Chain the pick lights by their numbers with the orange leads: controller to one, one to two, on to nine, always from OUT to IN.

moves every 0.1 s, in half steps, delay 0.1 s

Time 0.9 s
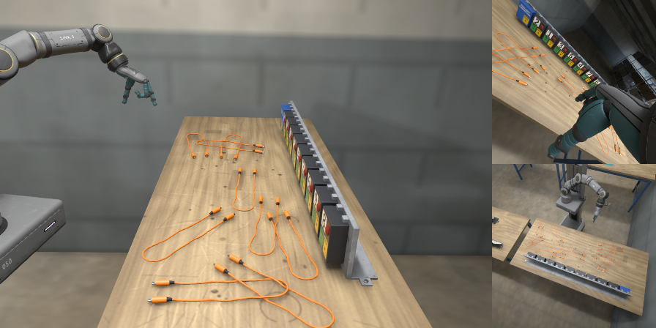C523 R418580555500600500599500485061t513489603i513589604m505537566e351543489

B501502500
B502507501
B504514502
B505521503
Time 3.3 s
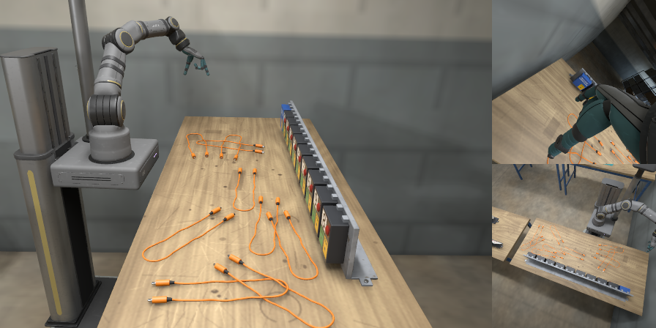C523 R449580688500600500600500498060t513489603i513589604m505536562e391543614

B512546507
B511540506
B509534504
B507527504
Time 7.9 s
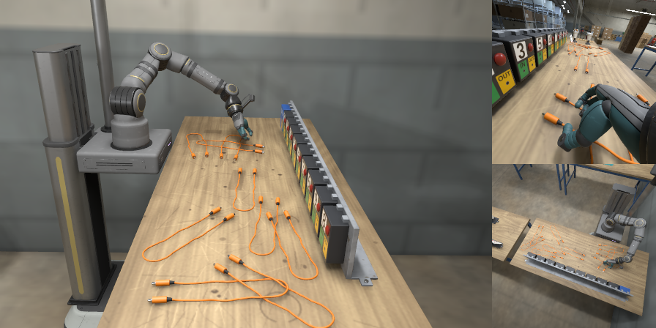C523 R508632620556582489476503403016t514519590i514560591m506536563e416559648

R514520498500504500500t500502500i500495500
R516522497500504498500t500499500
R516524497502504498500t500499500i500496500
R514524498502504500500t500502500
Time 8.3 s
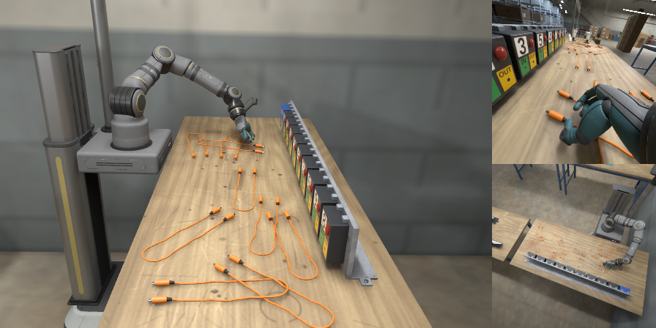C523 R510636620557582488474503404011t514522590i514555591m506536563e419563648

R512524498t500501499i500498499
R508524498500502500500t500507497i501492497m500500498
R504524498t500501500i500499500m499500500
R502516498t501505499i501495499m500500498
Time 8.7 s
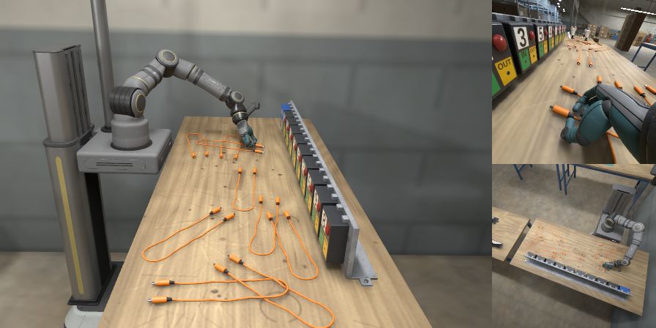C523 R512641620556582487472504404004t514526589i515550590m505536562e421566649

R500508498t500498502i499504502m500500501
Ri499505502
hold
Rt499497502i498506503
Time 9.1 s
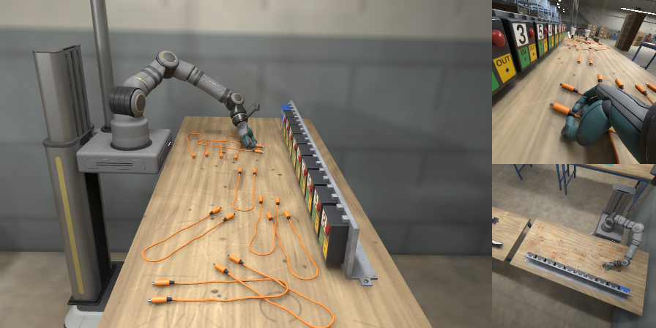C523 R512641620556581487472504404004t515526590i515551590m505536562e422567649

Rt499497501i498506503
Rt499496501i498507503
Rt499497501i499505503
R502502496t500503500i500498502
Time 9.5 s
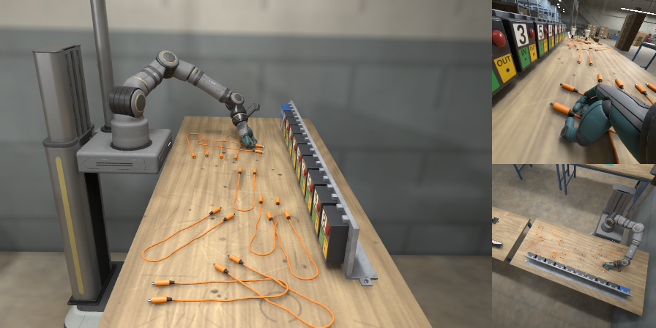C523 R512641620556581487472504404007t515524590i515552590m505536562e422567649

R502496496
R502496496t500504500i500497501
R502496498t500503500i501496501
Rt500503500i501495500
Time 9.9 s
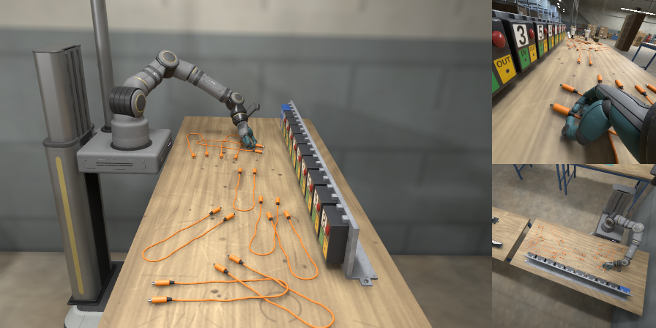C523 R512641620556582487472504404002t515528591i515549592m505536562e422566649

Rt500503500i501495500
Rt499504500i500495499
Rt500501499i500498499
Rt500503498i500496498m500500498
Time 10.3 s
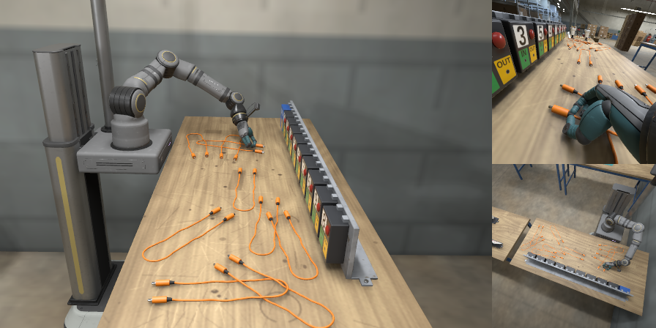C523 R512640620556582487472504404000t514530591i516546593m505536562e421566649

Rm500500497
hold
Rm500500497
R500490498
R500474498
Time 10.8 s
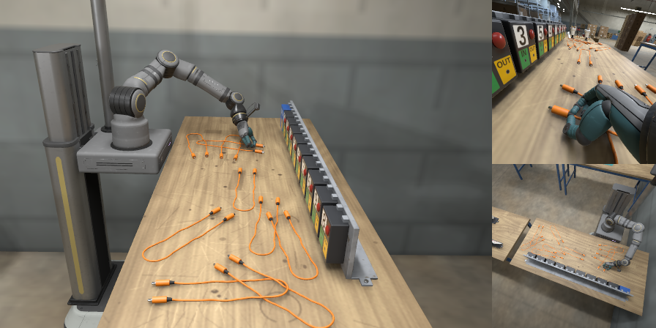C523 R512640620556582487472504404000t514530590i516545592m506536559e421566649

R500454498
R500436498
R500434498
R502446498
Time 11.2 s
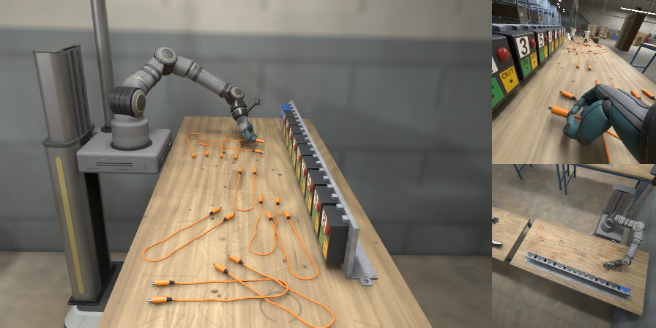C523 R512632620556582487473504404000t514530590i516545592m506536558e419561647

R502466498
R502482498
hold
R500498498
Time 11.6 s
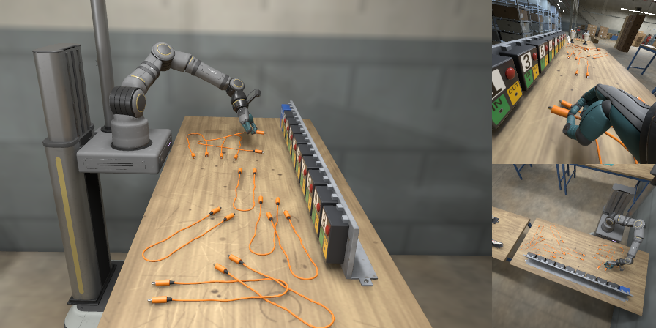C523 R512626620556582487472504404000t514530590i516545592m506536558e418559646

hold
hold
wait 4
R500500496 B500502500
B498511502
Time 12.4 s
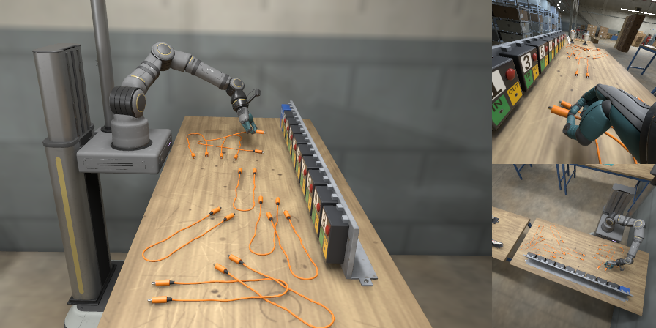C523 R512626620556582487472504404000t514530590i516545592m506536558e418559646

B496526505
B494539507
R500500506 B494543507
B495536505
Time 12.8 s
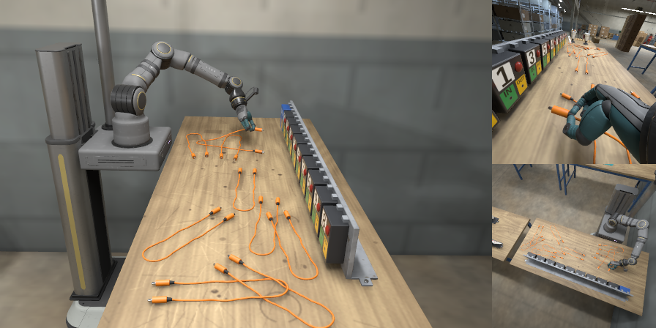C523 R510626634557582488474504404000t514530590i516545592m506536558e415559661

B497520503
hold
hold
hold
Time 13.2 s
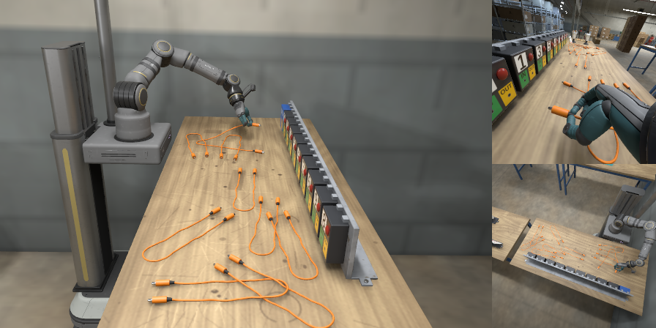C523 R508626642557582488474504403000t514530590i516545592m506536558e414558666

hold
hold
hold
R502500500
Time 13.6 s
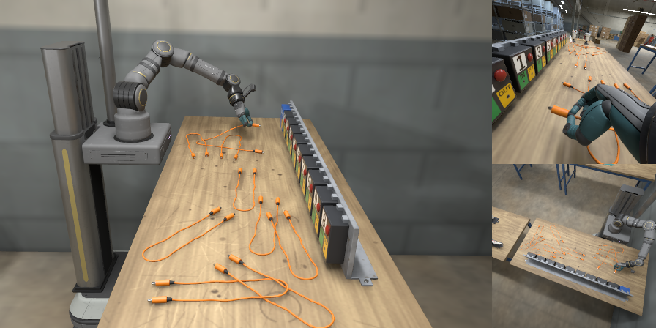C523 R508626642557582488475504403000t514530590i516545592m506536558e414559666

R512500516506492498500
R524500534514484496500
R543500557524474492500
R557504573528468490500
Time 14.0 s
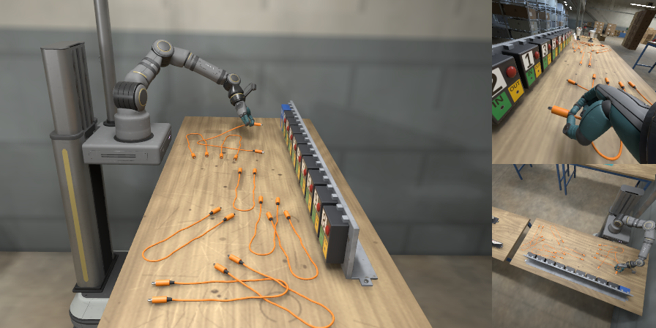C523 R512626648559581499483511402000t514530590i516545592m506536558e415558665

R565512567526472492500
R567520551518478494500
R560524529510488496500
R548524515506494498500
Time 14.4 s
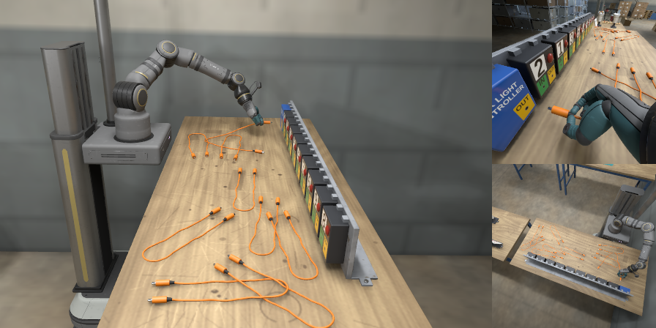C523 R523629659561577516497523403000t514530590i516545592m506536558e421560664

R530514506m500500499
hold
hold
R500500498
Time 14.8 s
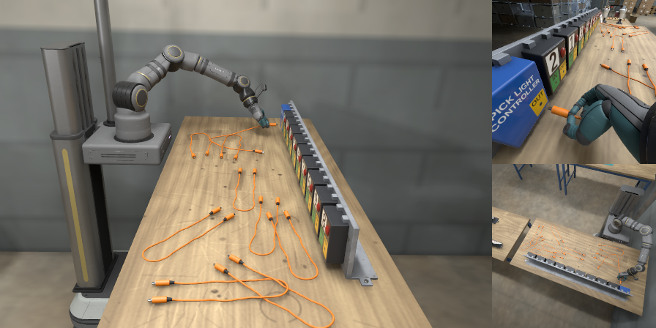C523 R527631660561577518498524403000t514530590i516545592m506536557e425562663

hold
hold
R512498498500502500500
R522498498498504498500
R526498496
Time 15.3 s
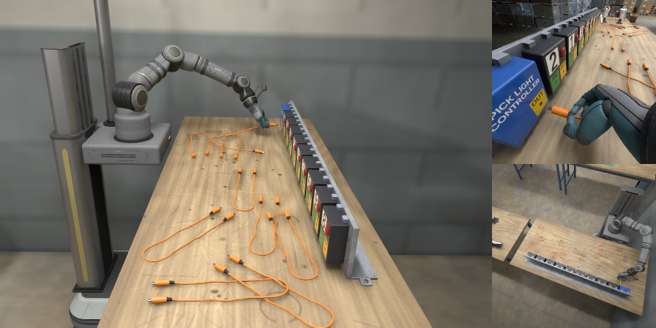C523 R528631660561577518497524403000t514530590i516545592m506536557e426564663

R520498498
R514498498
R512498498502498498500
R514498500
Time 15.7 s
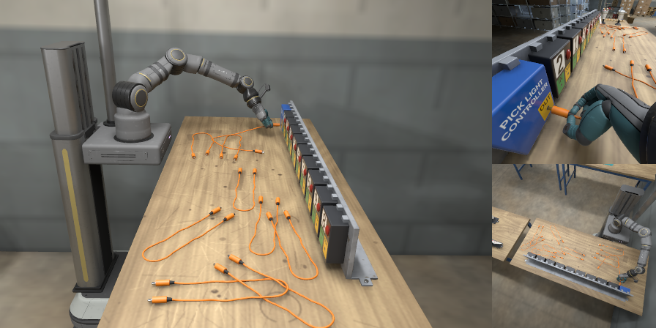C523 R531631660562577516496524403000t514530590i516545592m506536557e429566663

R518500500500498498500
R520500502500498498500
R522500504
R518500504
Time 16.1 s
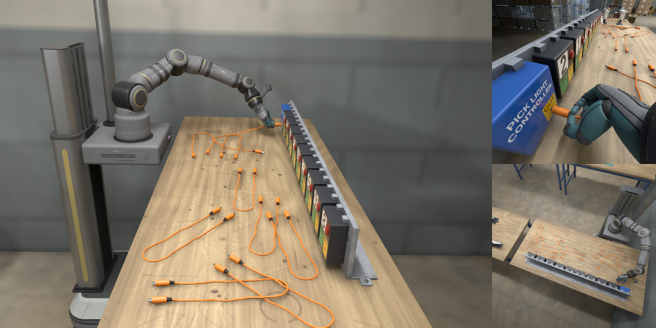C523 R533631660563576517498524403000t514530590i516545592m506536557e430567662

Rt501503499
Rt501504499i501495498m500501499
R512500502m500501498
R506500498
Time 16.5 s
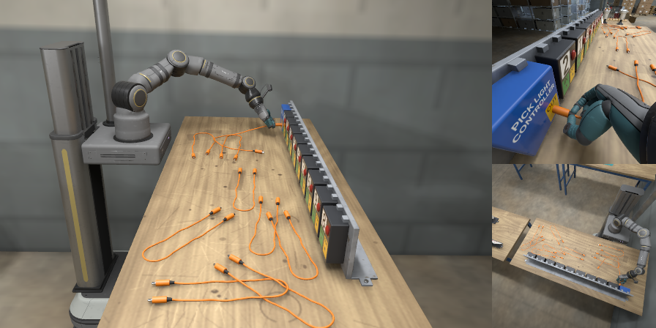C523 R534631660563576517498524403000t514530590i516546591m506537556e430567662

R500498496
R498498496
hold
hold
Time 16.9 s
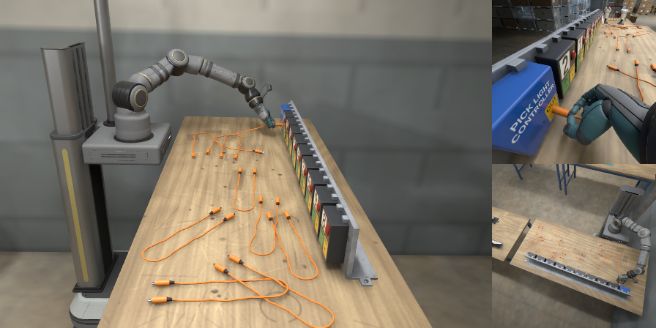C523 R534631660563576517498524403000t514530591i516545592m506537555e429566662

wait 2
Rt500502499i500498499
R496496498t500495501i499506500m500499503
R486482496t499488501i498515500m500498504
R470468494500502500500t499486500i498518500m500498504
R444454483498504502500m500500505
R424450465494508504500i499506499
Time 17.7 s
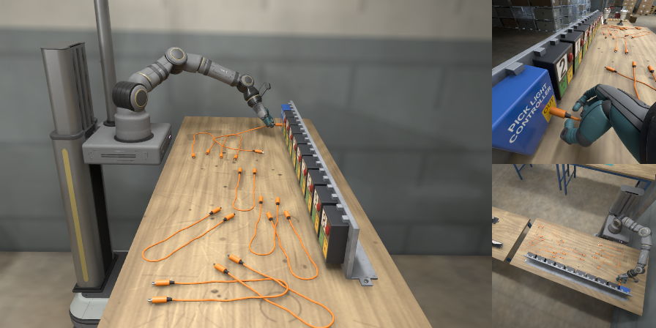C523 R530628660563575517498524403017t514518591i514560592m506535559e425561663

R423464429490516506500
R437484395486522508500
R452502373486526508500
R460508366484528508500
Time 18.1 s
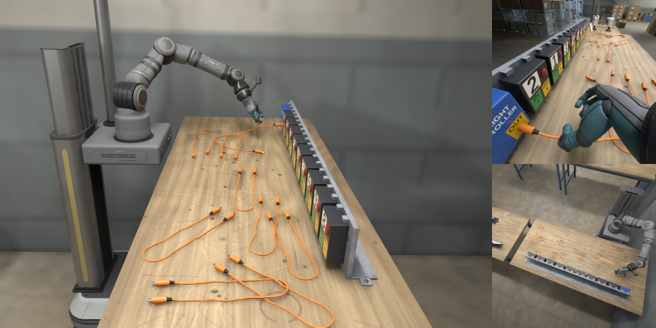C523 R518622646562578507488518402022t513515591i513563591m506536562e417554662

R462510366484526508500
R464514368484526508500
R466524378488522508500
R471534392490516506500
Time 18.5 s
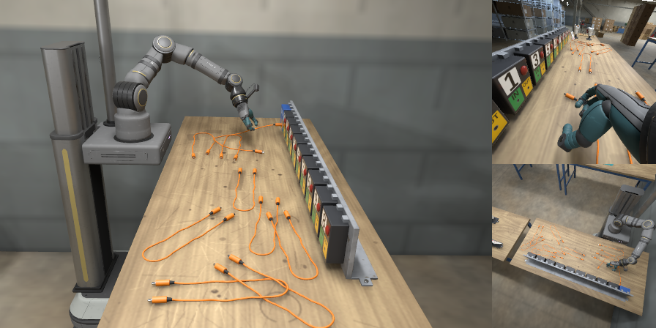C523 R511624622558581490472508404022t513515591i513563591m506536562e419554661

R477536416494510504500
R483532440496506502500
R490522466
hold
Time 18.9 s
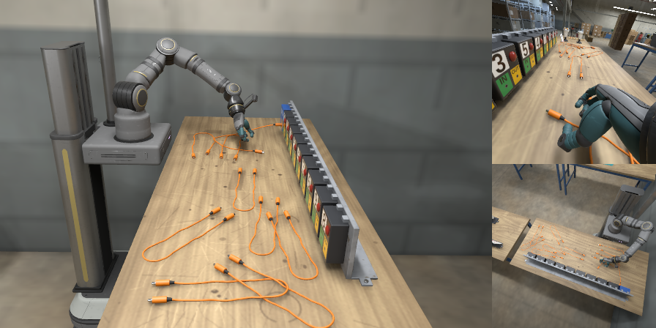C523 R507630608555582483466504406022t513515591i513563591m506536562e422556661

hold
hold
hold
R508506498t501505500i501495501
R512514496
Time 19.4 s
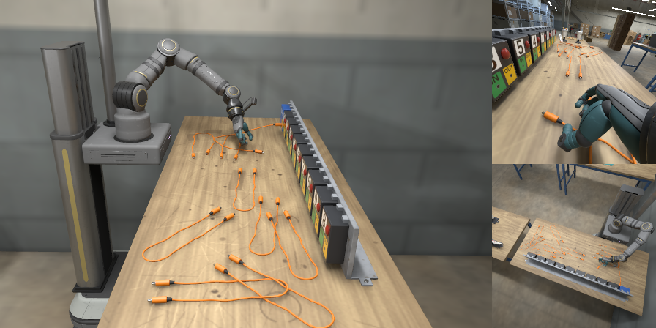C523 R507632607555582483466503406021t514516591i514563591m506536562e422557661

R518524492500502500500i501495500
R520530490t500503500i500494500
R520534492i500495500
R518532494t500502500i500495500
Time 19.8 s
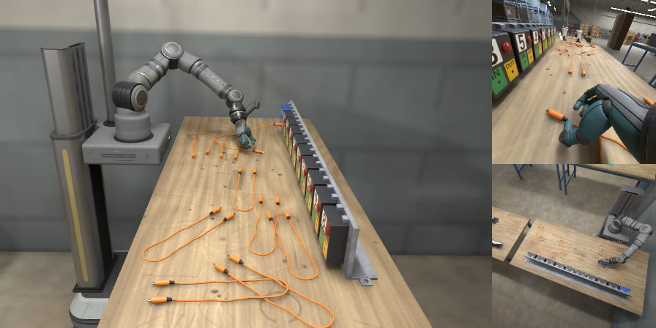C523 R510637606555582482465503407012t514521591i514555592m506536562e427561661

R510528496t501502500i501495500
R506524496t501503500i501494500
Rt500504500i500495500
R500506498t500504500i501495500
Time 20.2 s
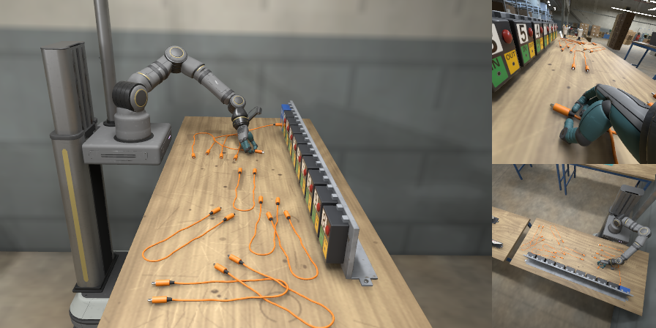C523 R511641605555582482465503407006t515524591i515549592m506536562e429564661

Rt500504499i501495500
Ri501495500
Rt500503500i500496500
Rt500499500i499500500
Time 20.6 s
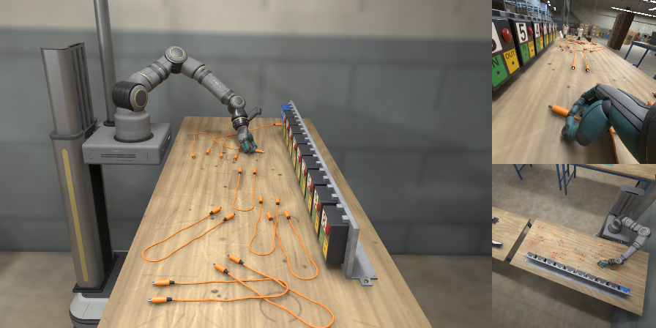C523 R511641605555582482465503406000t515528591i516544592m506536562e429564661

Rt500501499i500498499m500500499
Rt500504498i501496498m500500497
hold
R500498500m500500497
R500482498m500500497
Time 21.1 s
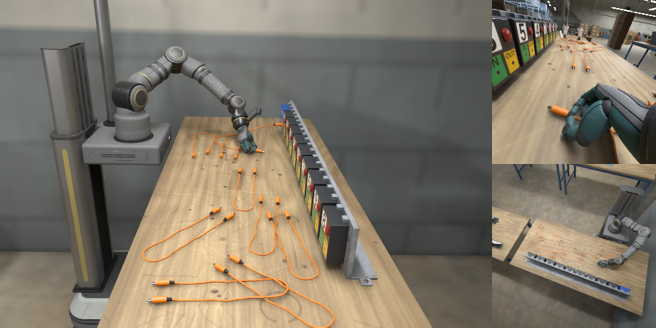C523 R511641605555582482465503406000t515528590i517543591m506536560e429564661

R502460500502498500500t500503499
R506430508506492500500m500500498
R516416522514482498500
R535436546524466496500t500503499
